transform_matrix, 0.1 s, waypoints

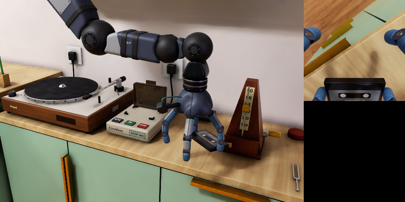R 489 28 82, 0 0 -100, -16 99 0, 132, tips 0 -70 148, 65 0 148, 3 77 148, -75 -3 147. Base. Camera 678 -626 460, -40 84 -36, 90 43 1
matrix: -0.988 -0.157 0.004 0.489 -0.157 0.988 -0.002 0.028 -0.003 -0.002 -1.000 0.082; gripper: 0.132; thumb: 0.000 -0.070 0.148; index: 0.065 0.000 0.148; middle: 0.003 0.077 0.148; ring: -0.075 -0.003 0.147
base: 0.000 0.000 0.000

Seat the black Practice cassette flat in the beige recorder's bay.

matrix: -0.989 -0.148 0.005 0.479 -0.148 0.989 -0.002 0.033 -0.005 -0.002 -1.000 0.087; gripper: 0.117; thumb: 0.000 -0.071 0.148; middle: 0.000 0.073 0.149; ring: -0.071 0.000 0.148
